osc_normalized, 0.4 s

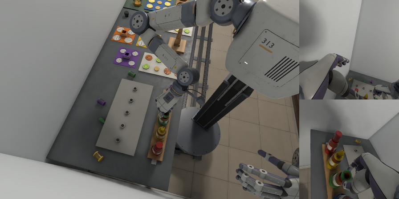R 365 -188 132, -2 6 -100, 97 -22 -3, 17, tips 15 25 124, 15 68 125, 7 45 63, -10 42 56, -22 41 51. L 424 113 414, -9 -85 -52, -85 34 -41, 96, tips 15 11 123, 21 -104 125, 4 -104 125, -13 -105 122, -28 -103 103. Base. Camera 662 -72 860, -37 -27 -89, -67 74 5

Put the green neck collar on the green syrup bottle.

[-0.001, -0.001, -0.101, 0.000, 0.000, 0.000, 0.94, -0.009, -0.077, 0.016, -0.015, 0.071, 0.019, 0.000, 0.000, 0.000, 0.001, 0.002, 0.000, 0.000, 0.000, 0.000, 0.000, 0.000, 0.000, 0.000, 0.000, 0.000, -1.00, 0.000, 0.000, 0.000, 0.000, 0.000, 0.000, 0.000, 0.000, 0.000, 0.000, 0.000, 0.000, 0.000, 0.000, 0.000, 0.000, 0.000, 0.000]
